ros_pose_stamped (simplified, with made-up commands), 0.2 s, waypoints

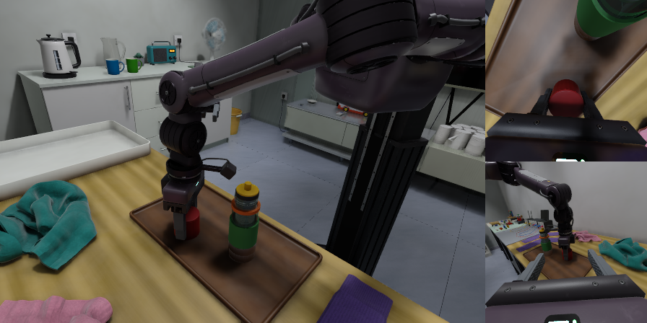R 463 -148 193, 33 93 -14, 94 -34 0, 85. L 540 83 29, 0 0 -100, 53 85 0, 54. Base. Camera 622 545 427, -36 -81 -46, -93 37 7
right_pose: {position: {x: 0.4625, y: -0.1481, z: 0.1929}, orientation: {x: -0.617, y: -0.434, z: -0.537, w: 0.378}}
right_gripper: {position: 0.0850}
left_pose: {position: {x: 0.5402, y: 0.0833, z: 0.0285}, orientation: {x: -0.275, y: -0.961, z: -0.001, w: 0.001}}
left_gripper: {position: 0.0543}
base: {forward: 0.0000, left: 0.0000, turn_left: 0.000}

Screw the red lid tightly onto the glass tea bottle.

right_pose: {position: {x: 0.4623, y: -0.1481, z: 0.1930}, orientation: {x: -0.617, y: -0.434, z: -0.537, w: 0.378}}
left_pose: {position: {x: 0.5405, y: 0.0839, z: 0.0298}, orientation: {x: -0.275, y: -0.962, z: -0.001, w: 0.000}}
left_gripper: {position: 0.0444}
